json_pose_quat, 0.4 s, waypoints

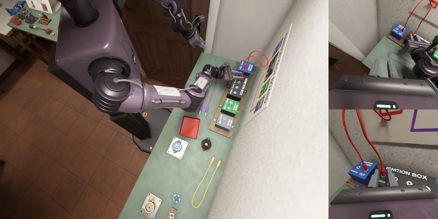R 679 -30 938, 92 -20 -34, -22 -98 -1, 23. L 509 170 1058, 61 -8 -79, -13 -99 0, 23. Base. Camera 237 -478 1759, -6 40 -91, 96 -22 -16
{"right": {"position": [0.679, -0.030, 0.938], "rotation": [0.059, 0.813, -0.094, 0.571], "gripper": 0.023}, "left": {"position": [0.509, 0.170, 1.058], "rotation": [0.023, 0.943, -0.063, 0.325], "gripper": 0.023}, "base": [0.000, 0.000, 0.000]}

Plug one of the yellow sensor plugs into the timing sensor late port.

{"right": {"position": [0.554, -0.059, 1.004], "rotation": [0.056, 0.861, -0.099, 0.495]}}
